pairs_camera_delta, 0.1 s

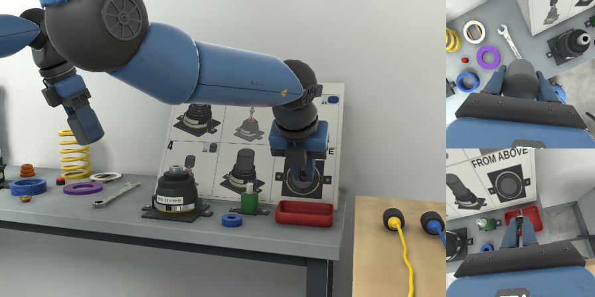R 153 44 816, 22 63 74, 94 6 -33, 13. L -290 -40 924, 27 84 47, 61 22 -76, 59. Camera 1045, 0 -99 -17

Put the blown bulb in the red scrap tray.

R: position x=+1 y=+11 z=+4 rotation rx=+0.0 ry=-0.1 rz=+0.0 grip=-4 | L: position x=+0 y=+0 z=+0 grip=-10
